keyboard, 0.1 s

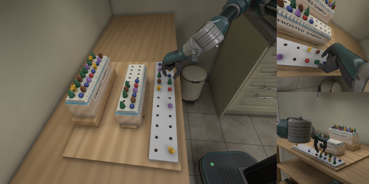R 104 438 473, -1 100 0, -89 -1 46, 14, tips 15 27 124, 15 67 126, 6 44 74, -9 40 66, -21 39 60. Camera 518, -7 75 66, 100 10 0

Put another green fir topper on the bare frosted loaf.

> f7
